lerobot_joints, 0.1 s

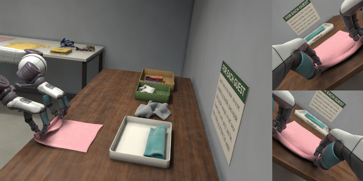R joints 132 37 -106 123 33 -77 96, 736 -21 846, 27 0 -96, 96 4 27, 1, tips 23 47 153, 29 69 154, 6 67 154. L joints 102 55 -73 126 31 -73 67, 742 157 844, 26 -1 -97, -96 9 -26, 0, tips 22 -48 152, 30 -69 155, 6 -67 154. Torso joints 292. Base. Camera 1219 -923 1402, -10 94 -33, 99 14 9
{"right_j1.pos": 131.6, "right_j2.pos": 36.9, "right_j3.pos": -106.1, "right_j4.pos": 123.0, "right_j5.pos": 33.4, "right_j6.pos": -77.5, "right_j7.pos": 95.8, "right_grip.pos": 1, "right_thumb_x.pos": 22.6, "right_thumb_y.pos": 47.0, "right_thumb_z.pos": 152.7, "right_index_x.pos": 29.5, "right_index_y.pos": 69.1, "right_index_z.pos": 154.4, "right_middle_x.pos": 5.6, "right_middle_y.pos": 67.5, "right_middle_z.pos": 154.0, "left_j1.pos": 102.4, "left_j2.pos": 55.3, "left_j3.pos": -72.7, "left_j4.pos": 125.8, "left_j5.pos": 30.8, "left_j6.pos": -73.0, "left_j7.pos": 67.1, "left_grip.pos": 0, "left_thumb_x.pos": 22.4, "left_thumb_y.pos": -47.7, "left_thumb_z.pos": 152.3, "left_index_x.pos": 30.4, "left_index_y.pos": -68.8, "left_index_z.pos": 155.0, "left_middle_x.pos": 6.0, "left_middle_y.pos": -67.0, "left_middle_z.pos": 153.7, "t1.pos": 292.3, "forward.pos": 0.0, "left.pos": 0.0, "turn_left.pos": 0.0}

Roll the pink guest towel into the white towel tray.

{"right_j1.pos": 131.1, "right_j2.pos": 37.1, "right_j3.pos": -106.1, "right_j4.pos": 124.6, "right_j5.pos": 33.2, "right_j6.pos": -78.8, "right_j7.pos": 96.3, "right_grip.pos": 0, "right_thumb_x.pos": 23.1, "right_thumb_y.pos": 57.2, "right_thumb_z.pos": 149.0, "right_index_x.pos": 29.5, "right_index_y.pos": 61.2, "right_index_z.pos": 151.4, "right_middle_x.pos": 5.9, "right_middle_y.pos": 64.8, "right_middle_z.pos": 153.0, "left_j1.pos": 101.7, "left_j2.pos": 56.0, "left_j3.pos": -72.6, "left_j4.pos": 127.5, "left_j5.pos": 30.5, "left_j6.pos": -73.9, "left_j7.pos": 67.8, "left_grip.pos": 0, "left_thumb_x.pos": 22.4, "left_thumb_y.pos": -58.3, "left_thumb_z.pos": 148.7, "left_index_x.pos": 29.8, "left_index_y.pos": -59.8, "left_index_z.pos": 151.8, "left_middle_x.pos": 6.2, "left_middle_y.pos": -63.8, "left_middle_z.pos": 152.1, "t1.pos": 292.2, "forward.pos": 0.1, "left.pos": 0.1, "turn_left.pos": 0.0}
